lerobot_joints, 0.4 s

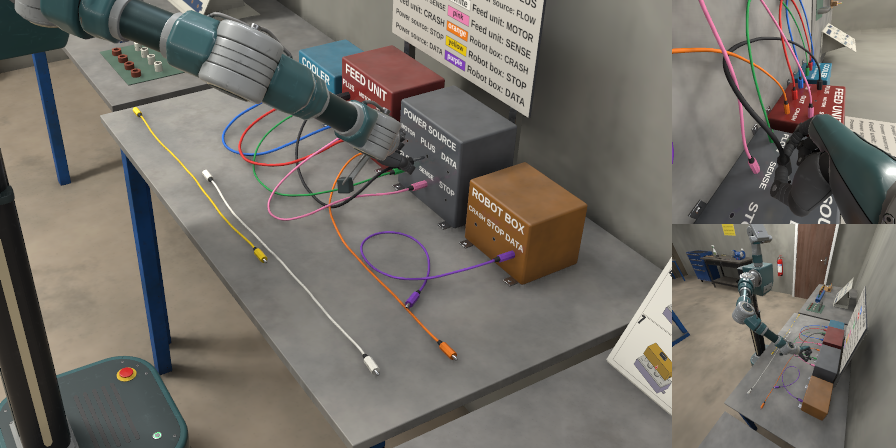R joints 78 58 -118 73 3 26 9, 626 -308 106, 73 -2 -68, -4 100 -6, 5, tips 18 32 107, 18 60 109, 7 45 63, -10 42 56, -22 41 51. Torso joints 808. Base. Camera -196 -1547 989, 39 72 -57, 88 -48 0
{"j1.pos": 77.6, "j2.pos": 58.3, "j3.pos": -118.2, "j4.pos": 72.7, "j5.pos": 3.3, "j6.pos": 25.5, "j7.pos": 8.6, "grip.pos": 6, "thumb_x.pos": 17.9, "thumb_y.pos": 31.9, "thumb_z.pos": 107.2, "index_x.pos": 18.3, "index_y.pos": 59.7, "index_z.pos": 109.0, "middle_x.pos": 6.6, "middle_y.pos": 44.8, "middle_z.pos": 62.6, "ring_x.pos": -10.4, "ring_y.pos": 41.9, "ring_z.pos": 56.3, "little_x.pos": -21.9, "little_y.pos": 41.4, "little_z.pos": 50.9, "t1.pos": 808.2, "forward.pos": 0.0, "left.pos": 0.0, "turn_left.pos": 0.0}

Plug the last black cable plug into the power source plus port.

{"j1.pos": 78.1, "j2.pos": 56.4, "j3.pos": -118.8, "j4.pos": 69.4, "j5.pos": 3.1, "j6.pos": 27.5, "j7.pos": 10.4, "grip.pos": 0, "thumb_x.pos": 20.3, "thumb_y.pos": 56.1, "thumb_z.pos": 91.8, "index_x.pos": 23.5, "index_y.pos": 35.9, "index_z.pos": 91.0, "middle_x.pos": 6.6, "middle_y.pos": 44.4, "middle_z.pos": 62.8, "ring_x.pos": -10.6, "ring_y.pos": 42.1, "ring_z.pos": 56.1, "little_x.pos": -21.4, "little_y.pos": 41.4, "little_z.pos": 50.7, "t1.pos": 808.2, "forward.pos": 0.1, "left.pos": 0.0, "turn_left.pos": 0.0}
